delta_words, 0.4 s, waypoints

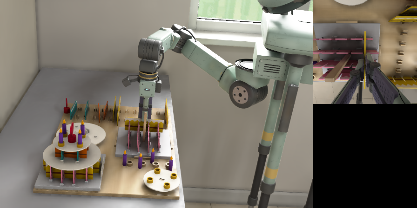R 8 675 1322, -1 100 0, -2 0 100, 2. Camera 1570, 3 43 90, 100 -7 0

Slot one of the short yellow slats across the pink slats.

R down 6 tipright 1 close 2
